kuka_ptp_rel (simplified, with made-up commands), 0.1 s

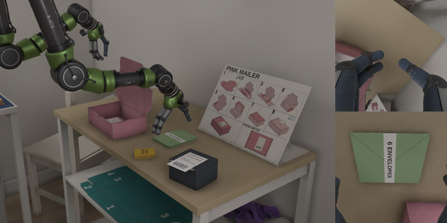R joints 4 8 79 12 -48 162, 583 -241 853, 0 0 -100, -99 -16 0, 126, tips 0 -94 133, 12 92 134, -12 92 134. L joints -1 -4 125 -18 -70 -154, 523 248 1062, 24 0 -97, 88 42 22, 25, tips 0 22 145, 12 -20 147, -12 -21 147. Torso joints 756. Base. Camera -299 -1475 1481, 53 77 -35, 82 -57 0

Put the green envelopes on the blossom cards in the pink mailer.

R: PTP_REL {A1 0.02, A2 0.17, A3 -1.31, A4 0.28, A5 1.11, A6 -0.39}
L: GRIP(25.9)
